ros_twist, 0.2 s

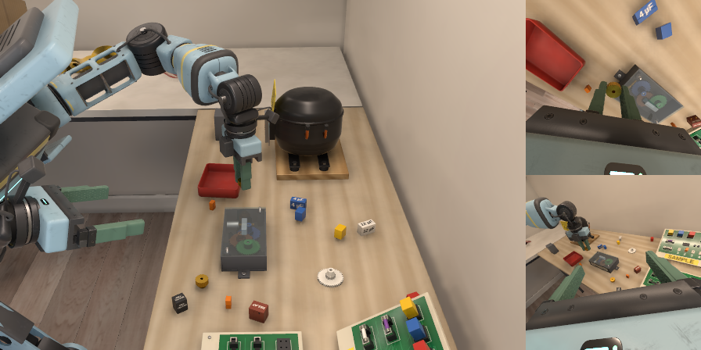R 444 -110 280, 66 69 -29, 73 -69 3, 110. L 558 276 97, 0 0 -100, 55 -84 0, 25. Base. Camera 761 -724 742, -13 84 -53, 99 15 -1

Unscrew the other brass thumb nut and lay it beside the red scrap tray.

right_twist: {linear: {x: 0.000, y: 0.000, z: 0.000}, angular: {x: 0.00, y: 0.00, z: 0.00}}
right_gripper: {position: 0.110}
left_twist: {linear: {x: -0.077, y: 0.062, z: -0.031}, angular: {x: -0.03, y: 0.05, z: -1.90}}
left_gripper: {position: 0.020}
cmd_vel: {linear: {x: 0.000, y: 0.000}, angular: {z: 0.00}}
